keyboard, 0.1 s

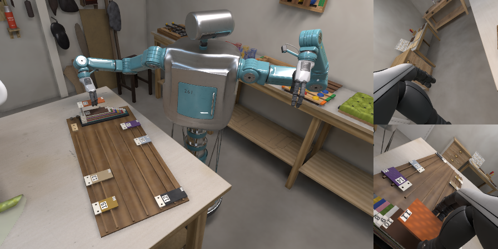R -491 797 1275, 1 100 0, 49 0 -87, 52, tips 16 10 124, 21 77 125, 4 77 126. L 447 487 884, 0 100 0, 23 0 97, 96, tips 15 12 123, 21 -106 124, 4 -106 125. Base. Camera 937, 3 59 81, 100 -5 0

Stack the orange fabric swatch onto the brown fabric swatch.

R> f4 x15
